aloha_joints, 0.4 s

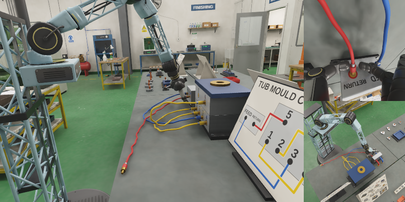R joints -13 58 -1 99 -45 -7 -16, 833 192 63, 44 18 -88, 20 94 29, 22, tips 0 -24 158, 30 125 157, 0 21 160, -30 123 158. Torso joints 701. Camera 260 -1000 457, 26 92 -30, 96 -29 -5
[-0.229, 1.021, -0.016, 1.722, -0.784, -0.124, -0.271, 0.14, 0.000, -0.024, 0.158, 0.030, 0.125, 0.157, 0.000, 0.021, 0.160, -0.030, 0.123, 0.158, 0.701]

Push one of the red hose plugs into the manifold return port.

[-0.416, 1.035, -0.217, 1.778, -0.541, -0.263, -0.349, 0.10, 0.000, -0.022, 0.158, 0.030, 0.125, 0.157, 0.000, 0.016, 0.160, -0.030, 0.125, 0.157, 0.701]
